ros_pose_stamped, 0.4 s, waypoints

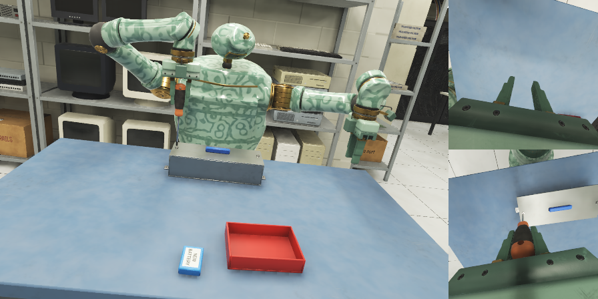R 427 -138 234, 1 0 -100, -9 100 0, 31. L 520 398 149, 0 0 -100, 100 -1 0, 36. Base. Camera 1380 -23 463, -93 4 -36, 0 99 12
right_pose: {position: {x: 0.4275, y: -0.1384, z: 0.2343}, orientation: {x: -0.043, y: 0.999, z: 0.001, w: 0.003}}
right_gripper: {position: 0.0315}
left_pose: {position: {x: 0.5197, y: 0.3977, z: 0.1488}, orientation: {x: 0.711, y: 0.703, z: -0.001, w: 0.000}}
left_gripper: {position: 0.0361}
base: {forward: 0.0000, left: 0.0000, turn_left: 0.000}

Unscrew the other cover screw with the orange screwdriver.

right_pose: {position: {x: 0.4263, y: -0.1404, z: 0.2352}, orientation: {x: 0.380, y: 0.925, z: 0.003, w: 0.002}}
right_gripper: {position: 0.0002}
left_pose: {position: {x: 0.5191, y: 0.3974, z: 0.1490}, orientation: {x: 0.711, y: 0.703, z: -0.004, w: 0.001}}
